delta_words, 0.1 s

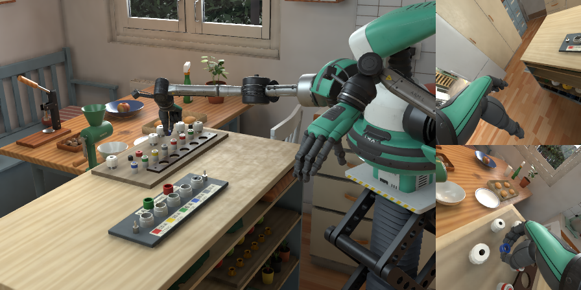R -205 684 1834, 0 100 1, 16 -1 99, 18, tips 15 31 124, 24 64 125, 7 63 126, -10 40 60, -21 40 54. L 204 450 974, 0 100 0, 87 0 50, 96, tips 15 12 123, 21 -106 124, 4 -106 125, -13 -107 122, -28 -104 102. Base. Camera 747, -1 38 93, 100 2 0

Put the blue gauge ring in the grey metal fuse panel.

R right 9 up 17 near 42 ccw 6 close 15t500511497i499495499m500494497r500501497l500500498 L right 0 tipaway 0 B500500500
